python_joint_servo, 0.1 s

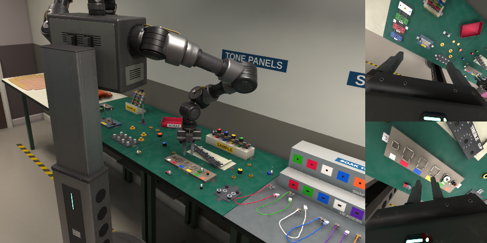R joints 62 53 -120 127 -52 -44 124, 249 -324 96, 0 0 -100, 49 -87 0, 24. L joints 132 35 -133 83 -78 35 130, 564 386 521, 0 0 -100, 0 -100 0, 110. Torso joints 930. Base. Camera -902 -885 778, 82 43 -38, 47 -88 3
right.servo_j([1.077, 0.928, -2.096, 2.223, -0.909, -0.768, 2.168])
right.gripper.move(0.024)
left.servo_j([2.296, 0.603, -2.322, 1.454, -1.362, 0.606, 2.262])
left.gripper.move(0.110)
torso.move(0.930)
base.move(0.000, 0.000, 0.000)

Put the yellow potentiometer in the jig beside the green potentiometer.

right.servo_j([1.076, 0.695, -2.099, 2.234, -1.064, -0.811, 2.429])
left.servo_j([2.298, 0.605, -2.321, 1.458, -1.362, 0.606, 2.263])
